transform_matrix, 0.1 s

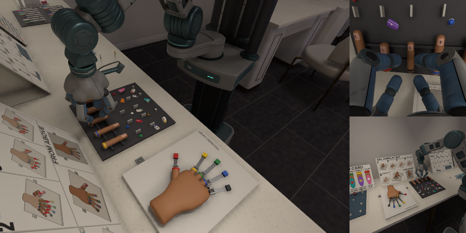R 638 -64 70, -4 -15 -99, 86 50 -11, 36, tips 0 -28 158, 28 0 158, 0 28 158, -28 0 158. Base. Camera 860 379 510, -60 -38 -70, -61 79 9
matrix: -0.510 0.859 -0.039 0.638 0.853 0.500 -0.148 -0.064 -0.108 -0.109 -0.988 0.070; gripper: 0.036; thumb: 0.000 -0.028 0.158; index: 0.028 0.000 0.158; middle: 0.000 0.028 0.158; ring: -0.028 0.000 0.158
base: 0.000 0.000 0.000

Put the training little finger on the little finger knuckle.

matrix: -0.510 0.860 -0.039 0.638 0.854 0.499 -0.148 -0.064 -0.108 -0.109 -0.988 0.063; gripper: 0.037
